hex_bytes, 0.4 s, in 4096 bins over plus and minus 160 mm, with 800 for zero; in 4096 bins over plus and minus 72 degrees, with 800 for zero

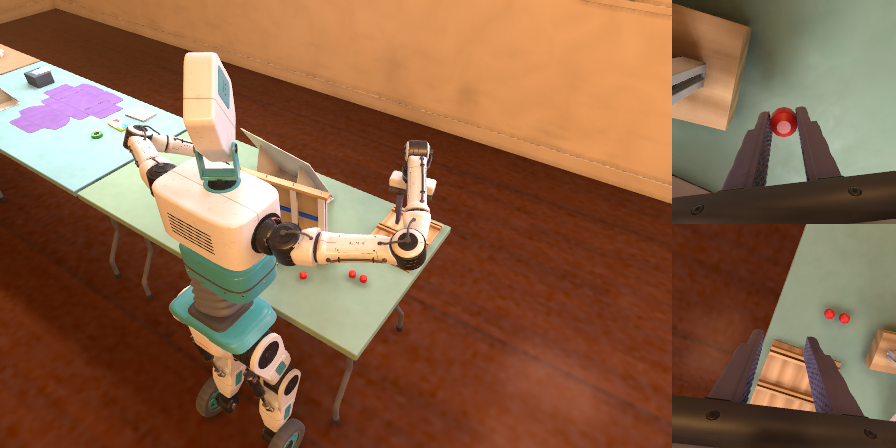R 227 971 1103, 0 100 0, -93 0 37, 46. L -446 1269 1546, 0 100 4, -100 0 2, 28. Base. Camera 1334, 0 66 75, 100 -1 0

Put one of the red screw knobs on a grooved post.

800800800800800800A3B3B784048E83073D638FFF800800800
